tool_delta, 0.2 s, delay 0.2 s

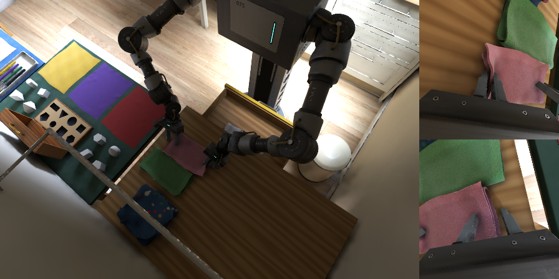R -275 1148 462, -15 87 -48, -78 19 60, 51. L -104 1145 337, -54 82 -18, -74 -36 57, 10. Base. Camera 1949, -7 93 37, 100 8 0

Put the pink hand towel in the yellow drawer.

R499496502503500501493 L500500501500500500496 B500500500
